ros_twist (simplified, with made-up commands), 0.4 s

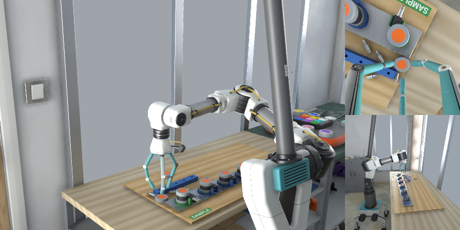R 504 119 66, 0 0 -100, -1 100 0, 50, tips 0 -32 199, 27 16 199, -27 16 199. Base. Camera -599 903 742, 77 -58 -28, -60 -80 1

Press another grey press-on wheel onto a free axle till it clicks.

twist: {linear: {x: 0.001, y: -0.002, z: -0.015}, angular: {x: -0.01, y: -0.04, z: -0.07}}
gripper: {position: 0.062}
thumb: {thumb_x: 0.000, thumb_y: 0.000, thumb_z: 0.000}
index: {index_x: 0.000, index_y: 0.000, index_z: 0.000}
middle: {middle_x: 0.000, middle_y: 0.000, middle_z: 0.000}
cmd_vel: {linear: {x: 0.000, y: 0.000}, angular: {z: 0.000}}
